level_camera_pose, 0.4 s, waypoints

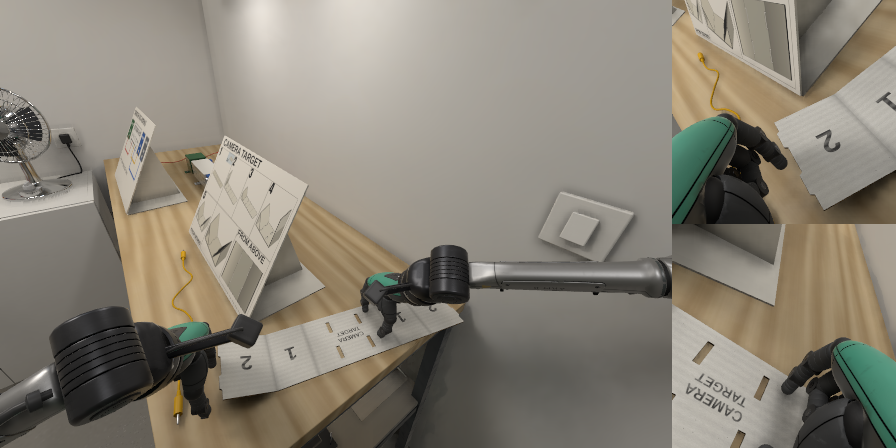R 90 438 372, -9 100 -4, -38 0 92, 29, tips 15 19 124, 15 83 125, 6 44 67, -9 40 60, -21 40 54. L -171 404 225, 8 100 -4, 28 -6 -96, 38, tips 14 -11 125, 16 -83 126, 6 -44 75, -10 -40 66, -22 -39 59. Base. Camera 455, 2 51 86, 100 -3 0
R523610343491600496462500592029t500500500i500500500m500500500r500500500l500500500 L457601306508600496528494404038t500500500i500500500m500500500r500500500l500500500 B500500500

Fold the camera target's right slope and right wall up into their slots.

R523613342492599494462502592035t500493500i500498500m500500503r499501502l500500502 L459608307508600496528493404038i499500500r500499500
